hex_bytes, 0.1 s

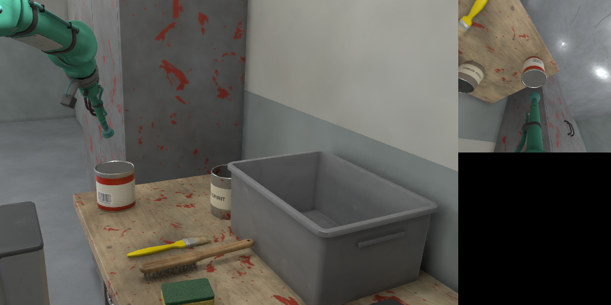R -308 345 1171, 6 80 60, -100 7 0, 40. Camera 1468, 1 31 95, 100 -3 0

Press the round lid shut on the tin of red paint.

done
